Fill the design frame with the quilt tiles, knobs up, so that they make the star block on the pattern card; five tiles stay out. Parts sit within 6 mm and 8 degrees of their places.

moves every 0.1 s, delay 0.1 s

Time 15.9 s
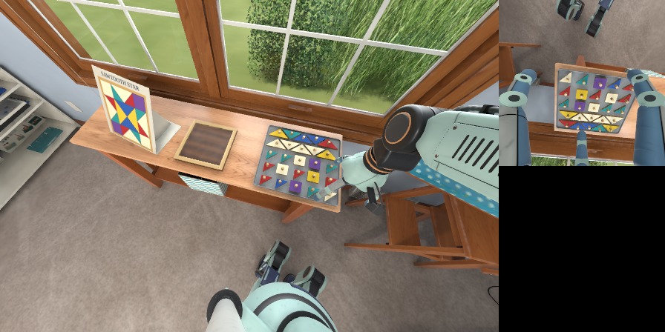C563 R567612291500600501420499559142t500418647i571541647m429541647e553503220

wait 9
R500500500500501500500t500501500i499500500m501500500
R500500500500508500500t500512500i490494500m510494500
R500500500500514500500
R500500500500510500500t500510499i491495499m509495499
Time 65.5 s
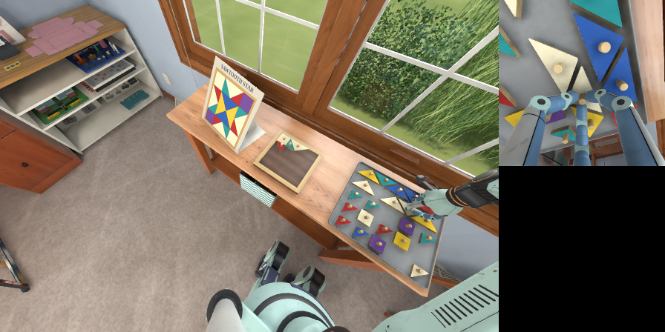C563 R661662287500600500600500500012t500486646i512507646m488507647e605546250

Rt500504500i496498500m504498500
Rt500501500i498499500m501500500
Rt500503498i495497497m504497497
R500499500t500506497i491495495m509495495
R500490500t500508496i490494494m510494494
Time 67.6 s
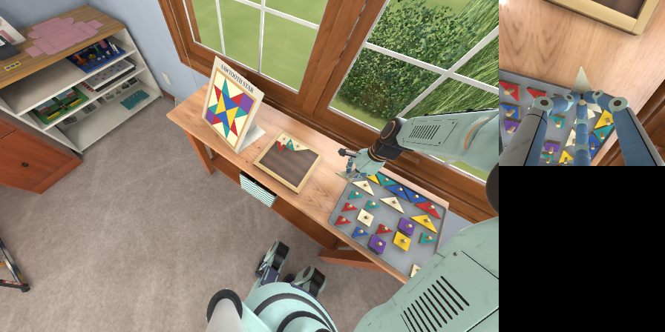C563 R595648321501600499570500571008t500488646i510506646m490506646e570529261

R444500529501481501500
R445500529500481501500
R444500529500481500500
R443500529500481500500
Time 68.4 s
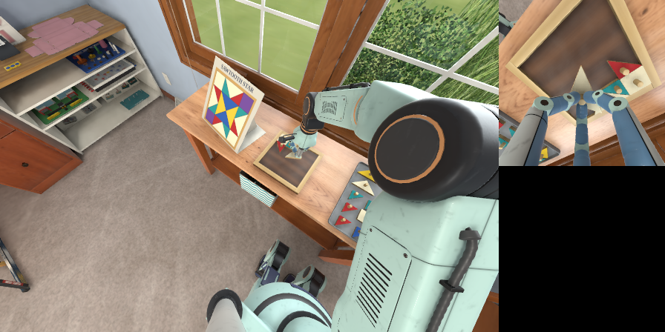C563 R545648346501600499519501598008t500488646i510506646m490506646e548538275

R461509520501487501500
R474513514500491501500
R485514508500495500500
R494511503501498500500
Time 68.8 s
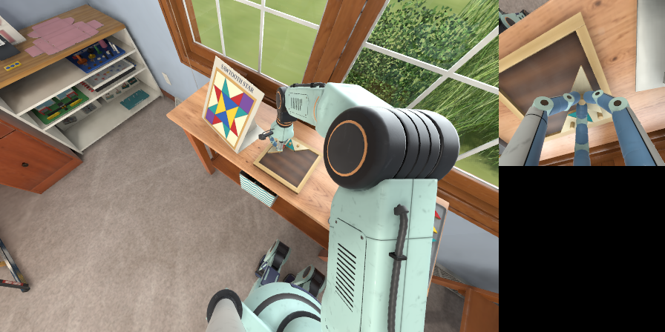C563 R530652353500600499502501600008t500488646i510506646m490506646e542546281

R498507501
R500504500
hold
hold
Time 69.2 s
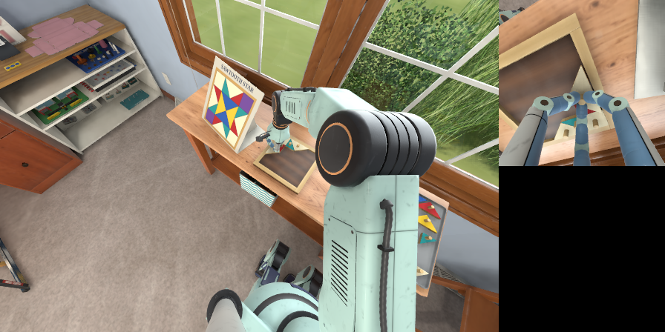C563 R529655354500600500501500600008t500488646i510506646m490506646e541547281

hold
R500501500
R501502500
R501503500
R501505500
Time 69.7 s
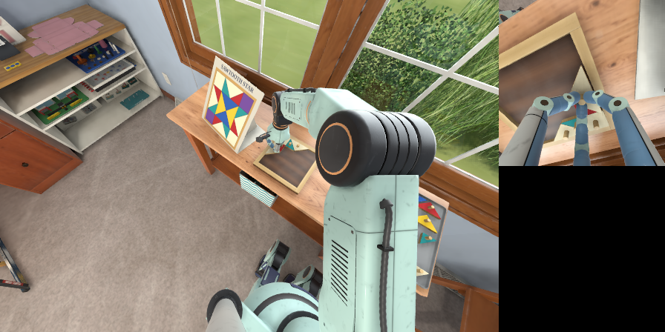C563 R529656354500600500501500600008t500488646i510506646m490506646e542547282

R500505501
R500505503
R501504504
R501503503
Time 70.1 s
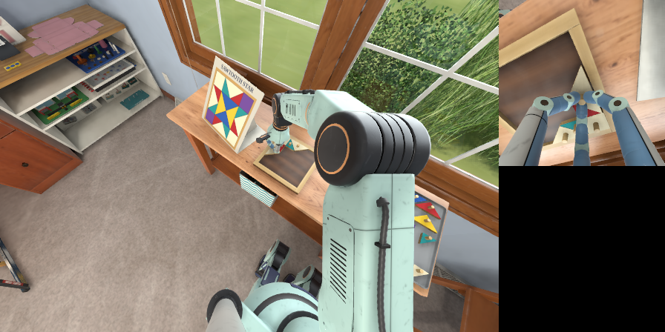C563 R529658354500600500501500600008t500488646i510506646m490506646e541549283

R501503502t500504498i494497497m506497497
Rt500501499i499499499m501499499
R500501501t500498500i501501500m499501500
Rt500497500i503502500m497502500
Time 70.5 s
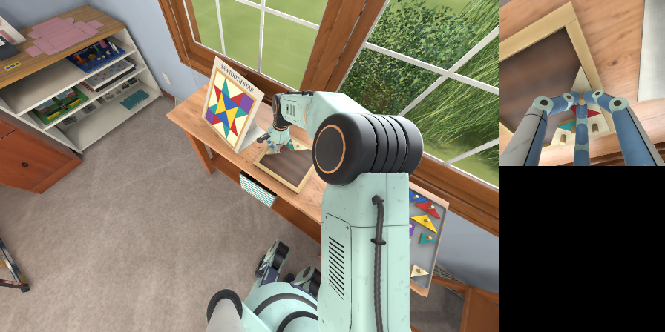C563 R530659355500600500501500600009t500488646i511506647m489506646e541550283

Rt500495500i505503500m495503500
Rt500495500
Rt500497500
hold
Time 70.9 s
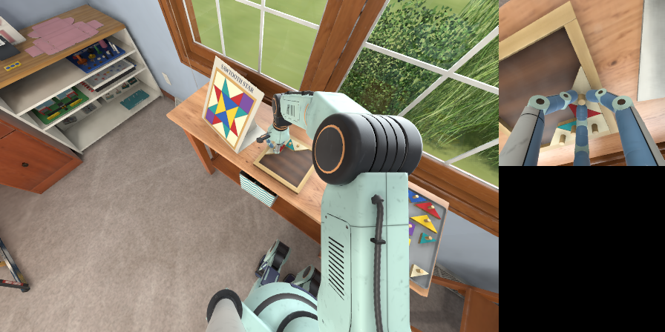C563 R530659355500600500501500600019t500482646i515509647m486508646e541550283

Rm498501501
hold
R500494500m497502501
R501487500
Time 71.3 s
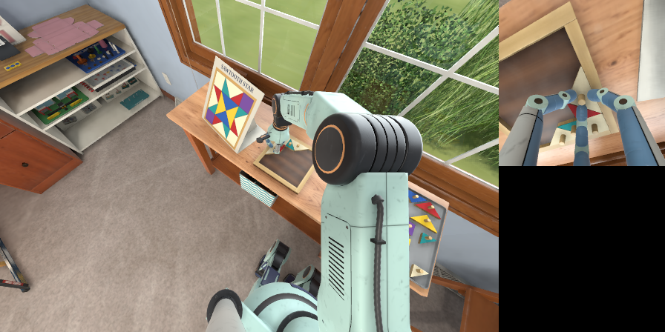C563 R530658355500600500501500600021t500482646i516509647m484509647e541549283

R502482498m499501500
R505481495m501500500
R514485487500498500500m501499500
R525490478500496500500
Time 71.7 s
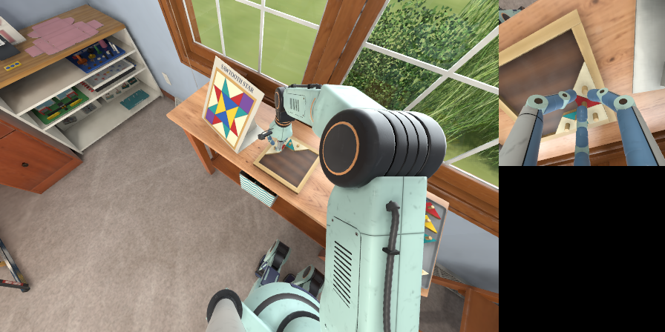C563 R533651352500600500499500600022t500482646i516509647m484510647e544543279

R536495469499494500500
R543498463499493500500
R546499460500493500500
R546499458499493500500
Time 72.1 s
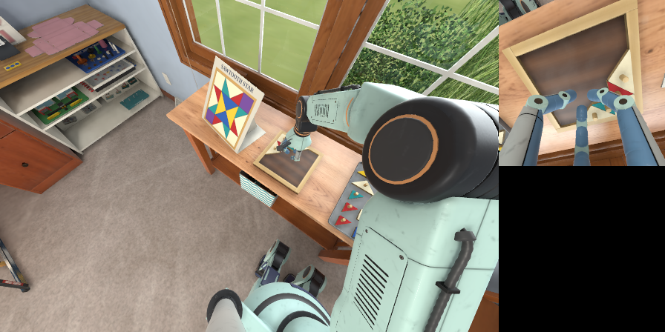C563 R551650337500600501489499599021t500482646i516509647m484509647e553532270

R546500458499493500500
R546500459499493500500
R546500459499493500500
R546500459499493500500
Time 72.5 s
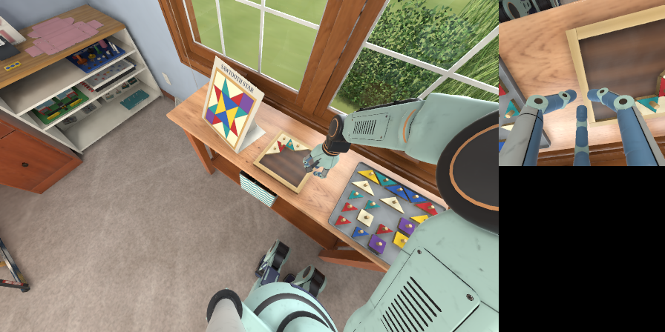C563 R571650319499600500479499598021t500482646i516509647m484509647e562524260

R546500459499493499500
R546499459499493499500
R546499459500492500500
R546500459500492500500
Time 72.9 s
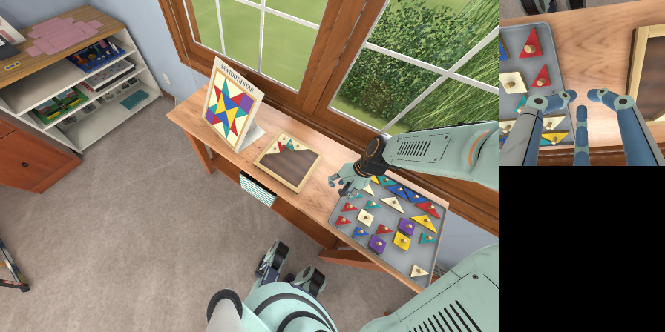C563 R592649301499600501468499595021t500482646i516509647m484509647e570520251

R546500459499493499500
R546500458499493499500
R545500460499493500500
R545501460499493500500
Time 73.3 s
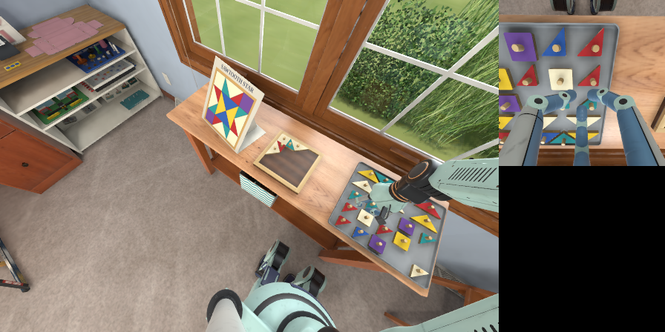C563 R613649283499600501457499591021t500482646i516509647m484509647e578519243

R541504465499494499500
R533508471499495499500
R523512480499496499500
R513514489
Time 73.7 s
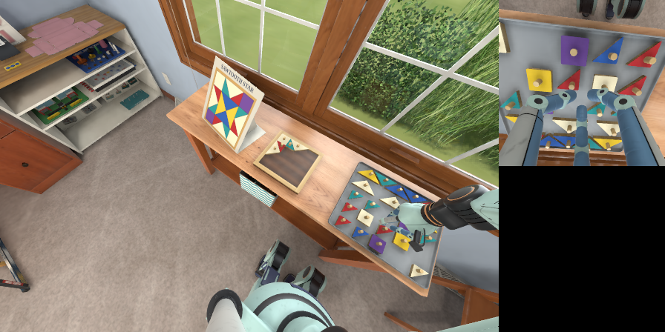C563 R627653270500600500450500587021t500482646i516509647m484509647e585521240

R506512495500499500500
R502508498
R500504500
hold
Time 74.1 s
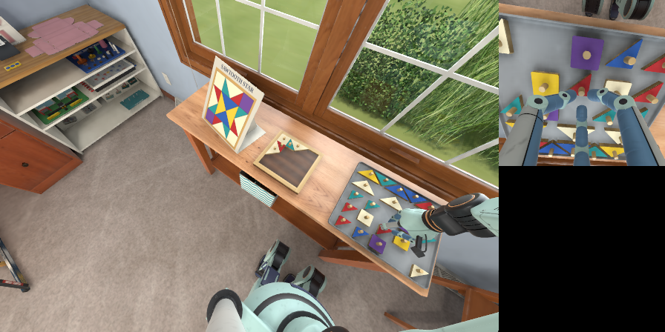C563 R629657269499600500450500586021t500482646i516509647m484509647e588523241

hold
hold
R500506499
R500510499i499500500m501500500
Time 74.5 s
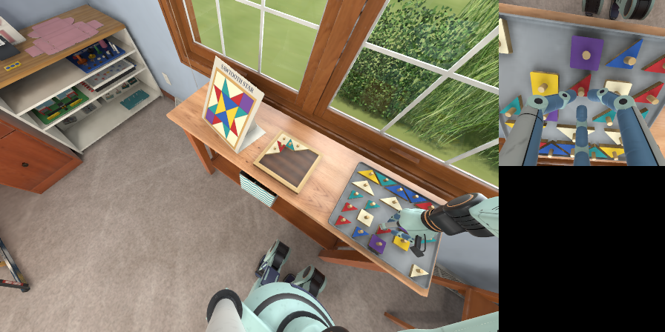C563 R629658269500600500450500586021t500482646i516509647m484509647e589524242

R500511499t500503499i495497498m505497498
R500509500t500504500i496498500m505497500
R500507500i496498500
Rt500503501i497498501m503498501
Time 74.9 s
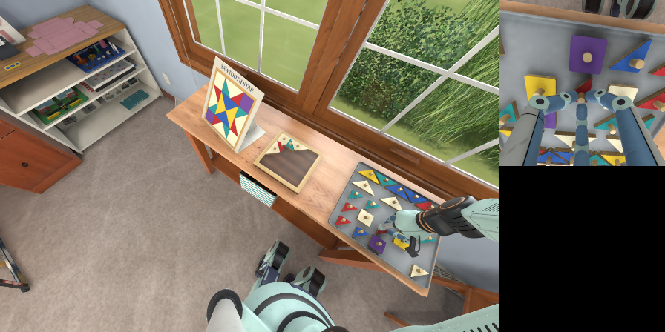C563 R629662269500600500450500586013t500485646i512507646m488507647e590526243

R500501500t500504500i496498500m505498500
Rt500505500i496498500m505497500
Rt500502499i497499498m503498498
Rt500504497i493496496m507496495
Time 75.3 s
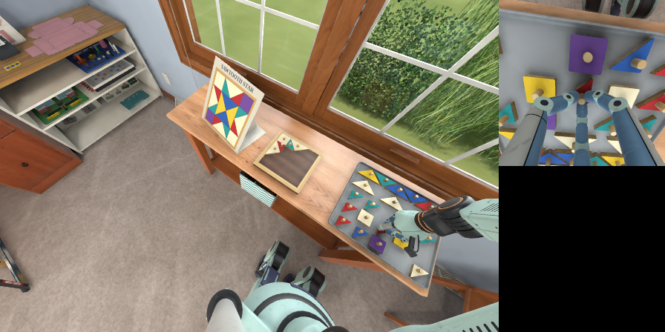C563 R629662269500600500450500586009t500487647i511506647m490506648e591526243

R500499500t500507495i490494493m511494492
R500490500i490494494m510494494
R500480500t500507497
R499475501500502500500i491495495
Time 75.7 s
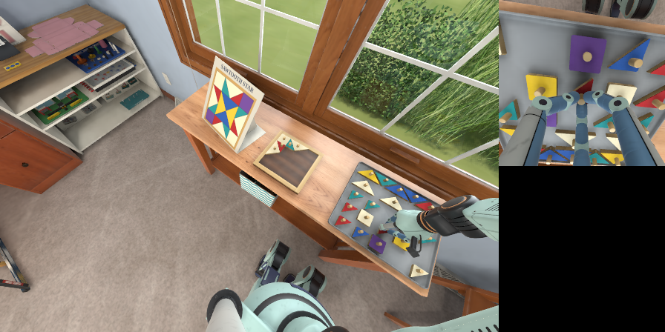C563 R629657269500600500450500586007t500487646i510506646m491505646e588524241

R496474504500505500500
R490479512500513500500
R484487521500522500500
R478494528500530500500
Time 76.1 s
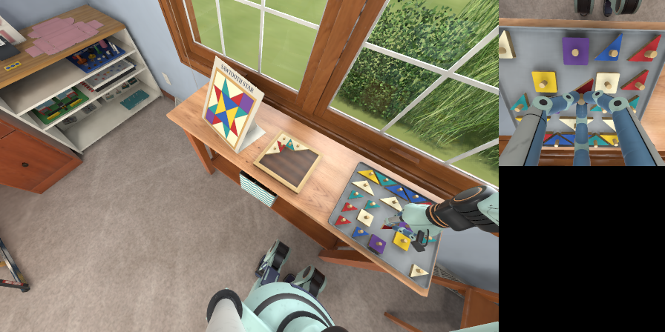C563 R625649274500600500467500595007t500487646i510506646m491505646e582519240

R474498533500535500500
R473500535500538500500
R472500535500539500500
R472500535500539500500
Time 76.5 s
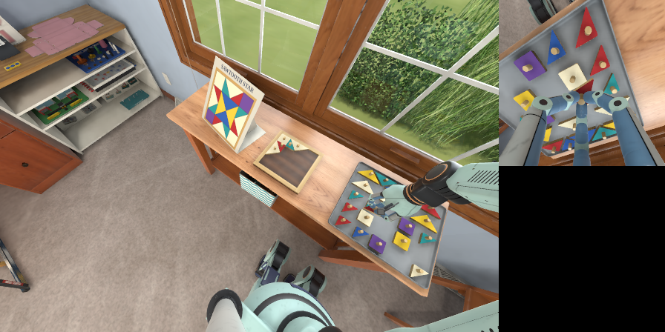C563 R613648289500600500523500597007t500487646i510506646m491505646e577520245

R472501535500539500500
R472501535501539500500
R471500535501539500500
R472500536501539500500
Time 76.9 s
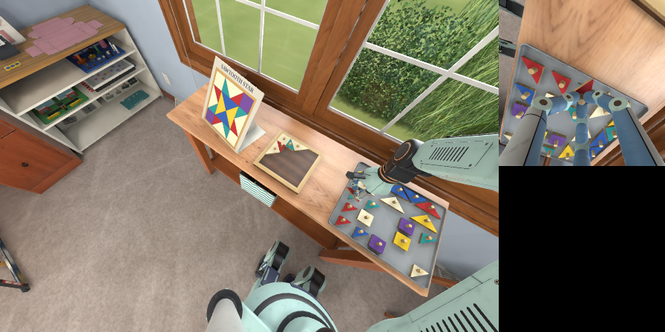C563 R600648304500600499573500568007t500487646i510506646m491505646e573522252

R472500536501540500500
R472500535501540500500
R472500535501539500500
R471500535501539500500
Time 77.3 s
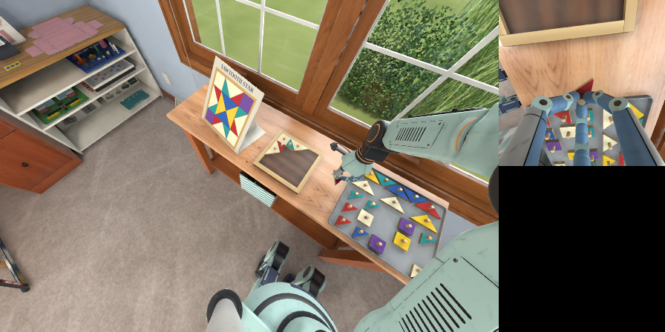C563 R587648319500600500599500515007t500487646i510506646m491505646e568526260

R472500535501539500500
R472501535500539500500
R472501535500539500500
R473500535501538500500
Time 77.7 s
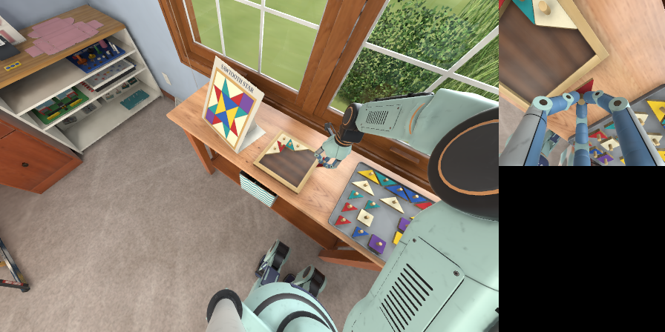C563 R575648335500600499591500458007t500487646i510506646m491505646e563533268

R473501534501538500500
R476505529501533499500
R480509525501528499500
R486512517501519500500i492494496m509495495
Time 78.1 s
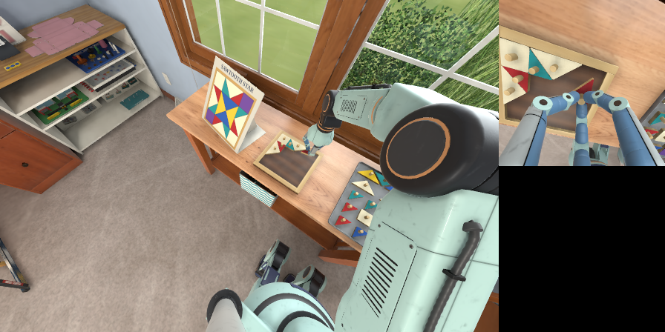C563 R564650348500600499559499419007t500487646i510506646m491505646e558540276

R492514509501511500500
R497512504
R500508501
hold
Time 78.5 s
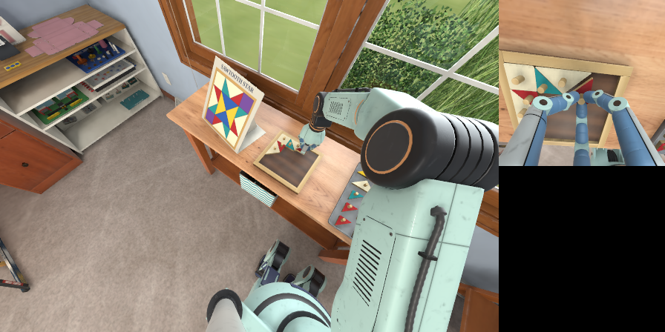C563 R562655350500600500550500414007t500487646i510505646m491505646e557544279

R500502499
R500501500
hold
hold
hold
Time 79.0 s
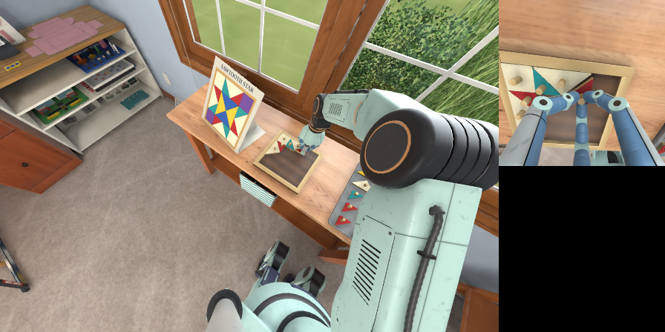C563 R562656350500600500551500414007t500487646i510505646m491505646e557545279

hold
R501502500
R501503500
R500505500
R500505500
R500505501
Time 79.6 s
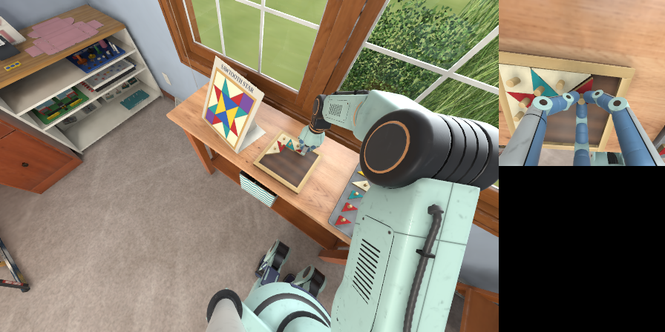C563 R562657350500600500551500414007t500487646i510505646m491505646e557546279

R500504501
R500503501
R500503501t500504499i495497498m504497498
Rt500499500i499500500m501500500
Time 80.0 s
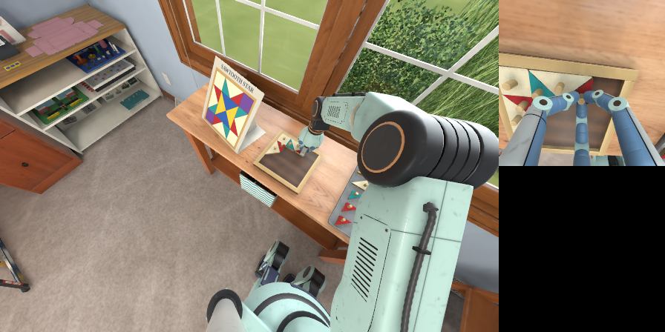C563 R562659351500600500551500414008t500487646i510505647m491505646e557547280

Rt500498500i502501500m498501500
Rt500496500i504502500m497502500
Rt500495499i506503499m494503499
Rt500497500
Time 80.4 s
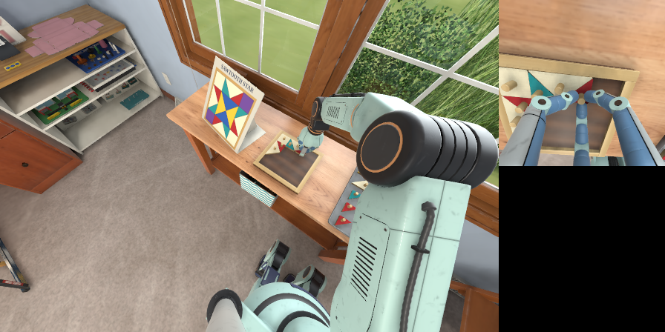C563 R562659351500600500551500414014t500484647i513507647m488507647e557547280

Ri503502500m497502500
hold
hold
hold
R500493500
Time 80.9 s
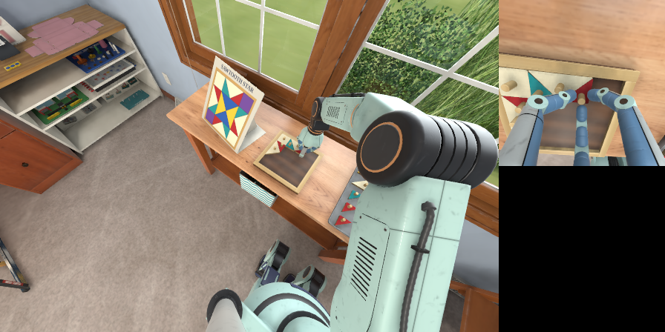C563 R562659351500600500551500414021t500482647i516509646m484509646e557547280

R500486500499499500500
R502482499
R507481497500498500500
R520485491500493500500
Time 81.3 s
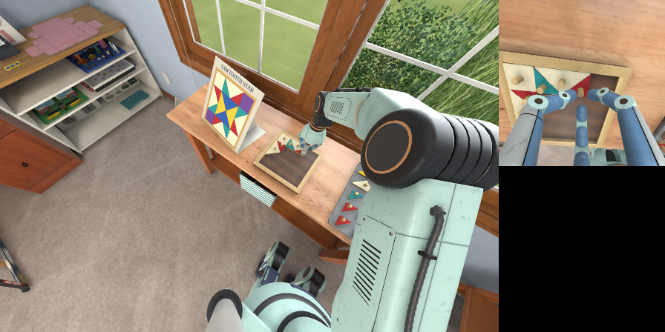C563 R563652350500600500552500415021t500482647i516509646m484509647e558543277

R533491484500489500500
R545496478500485501500
R553498475500482501500
R557500473499480500500
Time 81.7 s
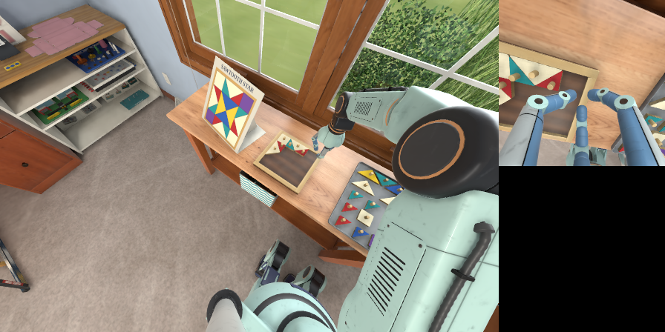C563 R582650342500600500570500428021t500482647i516509646m484509647e566538272

R556500473499480500500
R557500472500480500500
R557499472500480500500
R557500472500480500500
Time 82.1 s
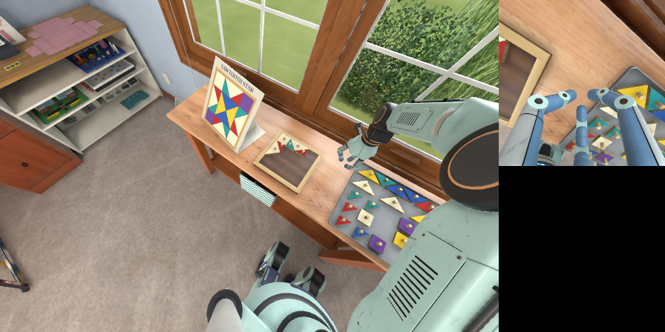C563 R607649330499600500588501453021t500482647i516509646m484509647e577537266

R557500473500480500500
R557500473499480499500
R557500473499480499500
R557501473500480500500
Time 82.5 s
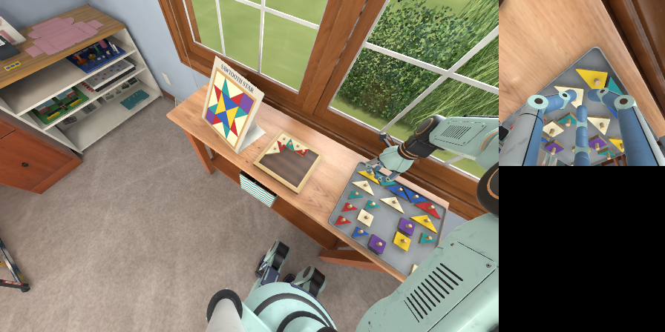C563 R633649318500600500598500482021t500482647i516509646m484509647e589540261

R557500473500481500500
R557500472500481500500
R555501474500481500500
R548505477500483499500
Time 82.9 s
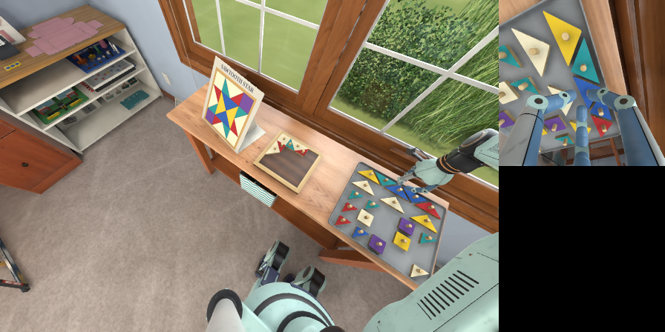C563 R658650306499600500599501511021t500482647i516509646m484509647e601547256

R540509481500486499500
R527512487500490499500
R515514492500494499500
R506511496
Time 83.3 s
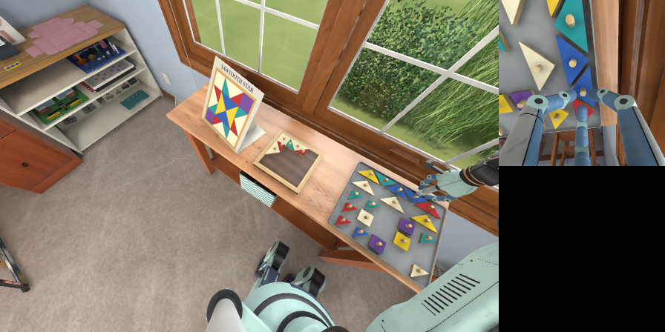C563 R671655300500600500596500526021t500482647i516509646m484509647e608555254

R502507500
R500504501
R499502500
R499501500
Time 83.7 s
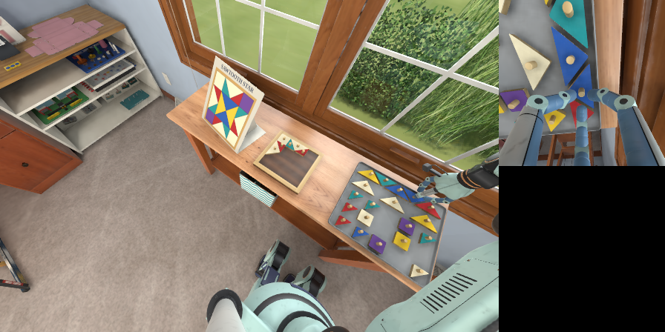C563 R671657300500600500596500527021t500482647i516509646m484509647e608556254

hold
hold
R500505500
R499510500i499500500
R499511500t500504499i496498498m505498498
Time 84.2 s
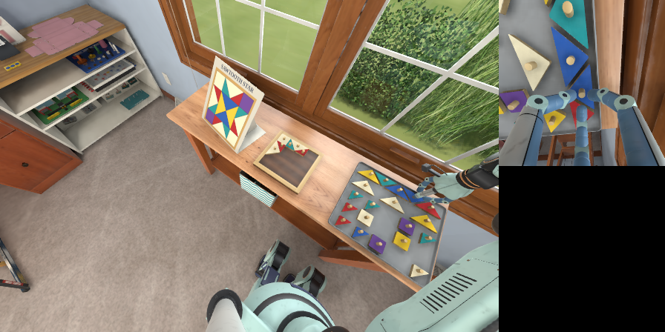C563 R671658300500600500596500527021t500482647i516509646m484509647e609557254

R500509500t500505500i496498500m504498500
R500506500
R500503500t500504501i498499501m502498501
Rt500505500i496498500m504498500
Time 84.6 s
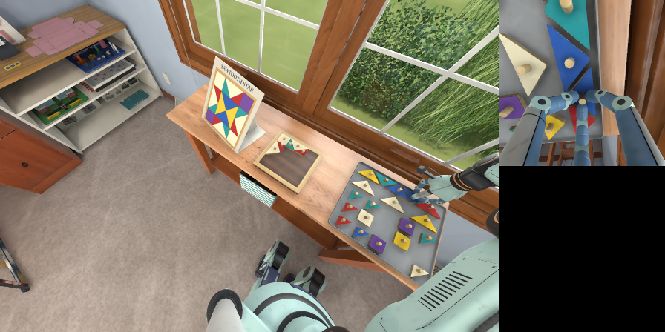C563 R671662300500600500596500527013t500486647i513508646m488507646e609559255

Rt500505500i496498500m504497500
Rt500501500i499500500m501499500
Rt500504498i496497497m505497497
R500499500t500507495i491495494m509495494
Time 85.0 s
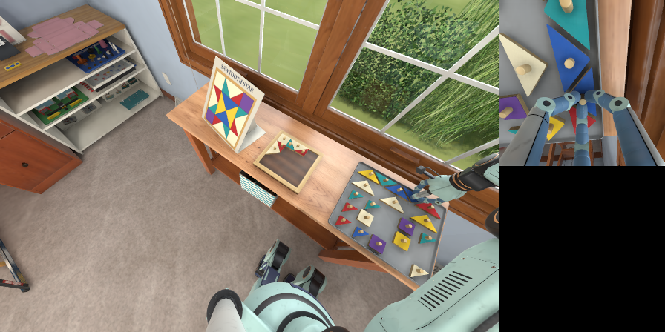C563 R671662300500600500596500527009t500489647i512507647m489506647e609559255

R500491500t500508495i490494494m510494494
R500481500
R498474501
R493473503t500507497
